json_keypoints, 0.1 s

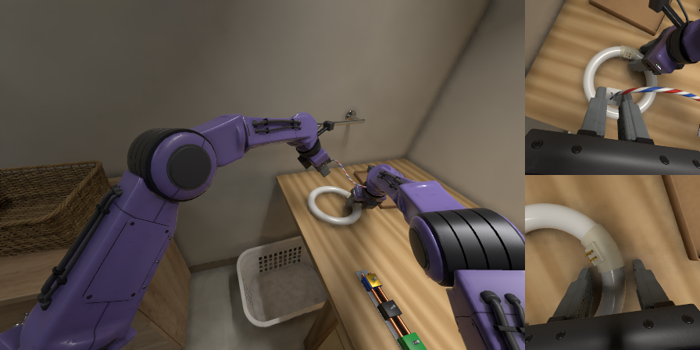R 728 -181 22, 38 8 -92, 22 -98 1, 53. L 685 -22 188, 40 -43 -81, -76 -64 -3, 19. Base. Head 17 37. Camera 134 25 559, 76 23 -61, 29 -96 0
{"right": {"points": [683.1, -190.2, 132.3, 720.3, -145.3, 21.2, 736.3, -216.3, 21.8]}, "left": {"points": [636.8, 29.9, 284.7, 669.6, -34.9, 187.2, 699.7, -9.5, 188.4]}, "base": [0.0, 0.0, 0.000], "head": [0.298, 0.653]}

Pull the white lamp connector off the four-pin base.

{"right": {"points": [672.2, -192.0, 153.3, 709.4, -147.1, 42.3, 725.4, -218.1, 42.8]}, "left": {"points": [642.4, 33.1, 283.0, 682.2, -23.5, 184.5, 697.0, -9.5, 184.5]}, "base": [0.1, 0.0, 0.000], "head": [0.295, 0.652]}
